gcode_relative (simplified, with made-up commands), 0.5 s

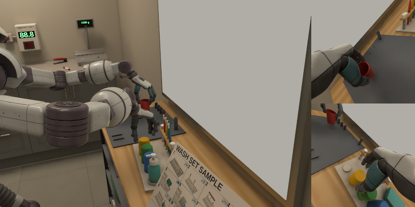R 733 10 119, -2 2 -100, 85 52 -1, 78, tips 22 9 153, 34 107 155, 9 107 155. L 801 481 113, -1 -3 -100, -93 37 0, 52, tips 22 -21 153, 34 -94 155, 9 -93 154. Base. Camera 613 -1239 762, 14 92 -36, 98 -17 -5

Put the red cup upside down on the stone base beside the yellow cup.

T1 G91 G1 X-13.6 Y-22.0 Z48.9 A17.2 B4.7 C-2.0 S78.3
T2 G91 G1 X-15.8 Y-65.4 Z32.9 A-18.1 B4.7 C0.6 S37.4
